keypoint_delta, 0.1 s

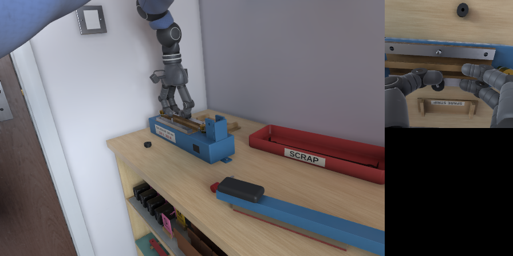R -71 258 826, 0 100 0, -58 0 81, 30, tips 0 -22 154, 15 31 160, -15 30 160. Camera 339, -3 35 94, 100 10 0

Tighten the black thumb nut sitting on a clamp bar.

R505499484505501499493501501t500495502i500499500m500499500
